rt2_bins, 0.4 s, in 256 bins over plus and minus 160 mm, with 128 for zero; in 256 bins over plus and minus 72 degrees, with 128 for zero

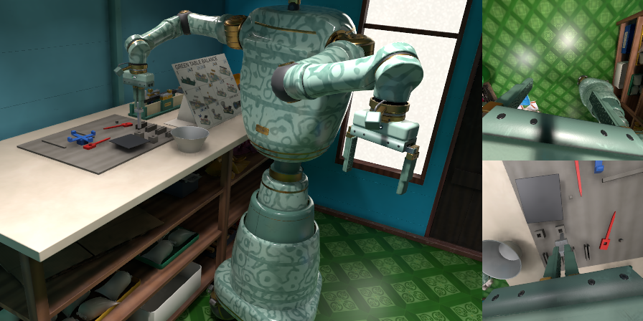R 337 -474 143, 0 1 -100, 35 -94 -1, 9. L 411 554 269, 0 0 -100, 0 -100 0, 110. Base. Camera 1126 918 603, -64 -66 -39, -74 67 7

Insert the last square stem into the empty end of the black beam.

0 80 86 157 128 128 128 255 128 128 128 128 128 128 0 128 128 128
